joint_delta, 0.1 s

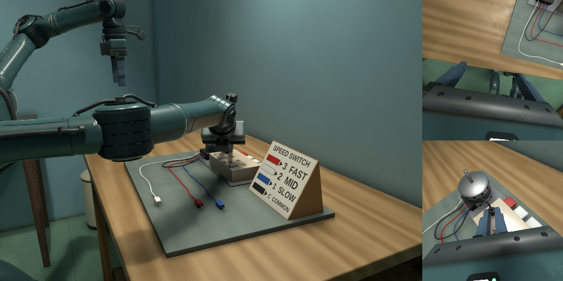R joints 93 18 -97 60 -62 40 -30, 668 10 71, 38 66 -65, 86 -50 0, 11. L joints 147 45 -123 94 128 -99 41, 420 254 256, 0 0 -100, 0 -100 0, 110. Torso joints 242. Base. Camera 284 -840 354, 35 90 -27, 93 -38 -3

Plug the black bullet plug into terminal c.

R501498501497500502500489 L500500500501500501500500 B500500500
